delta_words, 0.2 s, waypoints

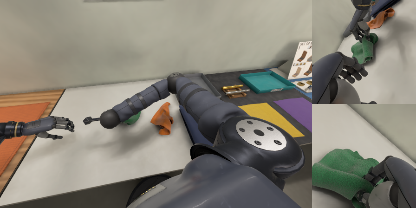R -204 519 343, -1 99 12, -13 -12 98, 3, tips 15 43 122, 19 61 126, 3 61 126, -13 54 122, -27 56 109. L -449 484 231, 26 95 16, -82 31 -48, 50, tips 15 -14 125, 21 -79 126, 4 -80 126, -12 -80 122, -28 -82 110. Base. Head -34 49. Camera 571, 0 75 66, 100 0 0

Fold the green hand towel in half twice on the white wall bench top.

R right 6 down 10 near 19 ccw 6 close 3t505529484i501478491m501489495r500500500l500500500 L right 0 close 1t500500500i500500500m500500500r500500500 B500500500 E501500
